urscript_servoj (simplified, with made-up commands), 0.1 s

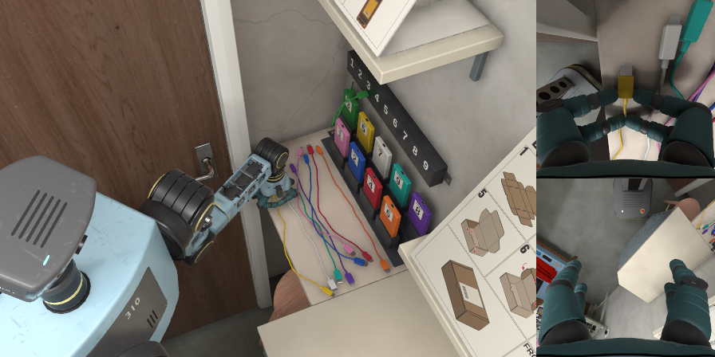R joints 150 29 -103 96 144 -103 -23, 330 -84 565, 0 0 -100, 0 100 0, 112, tips 19 -66 131, 19 66 131, -19 66 131, -19 -66 131. L joints -16 4 82 92 16 -93 149, 37 589 -8, -1 1 -100, 64 76 0, 15, tips 19 15 109, 19 -16 109, -19 -7 109, -19 6 109. Torso joints 850. Base. Camera 502 -124 1240, -34 50 -80, 87 49 -6
right: servoj([2.6213, 0.5043, -1.7900, 1.6713, 2.5096, -1.7975, -0.3972])
right: rq_move(0)
right: set_thumb([0.019, -0.066, 0.131])
right: set_index([0.019, 0.066, 0.131])
right: set_middle([-0.019, 0.066, 0.131])
right: set_ring([-0.019, -0.066, 0.131])
left: servoj([-0.2872, 0.0757, 1.4327, 1.6097, 0.2832, -1.6302, 2.6057])
left: rq_move(221)
left: set_thumb([0.019, 0.015, 0.109])
left: set_index([0.019, -0.016, 0.109])
left: set_middle([-0.019, -0.007, 0.109])
left: set_ring([-0.019, 0.006, 0.109])
set_torso([0.850])
set_base([0.000, 0.000, 0.0000])

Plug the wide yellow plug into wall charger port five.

right: servoj([2.6213, 0.4986, -1.7892, 1.6660, 2.5107, -1.7986, -0.3966])
left: servoj([-0.2853, 0.0761, 1.4274, 1.5953, 0.2764, -1.6161, 2.6068])
left: rq_move(223)
left: set_thumb([0.019, 0.014, 0.108])
left: set_index([0.019, -0.014, 0.108])
left: set_middle([-0.019, -0.006, 0.108])
left: set_ring([-0.019, 0.003, 0.108])
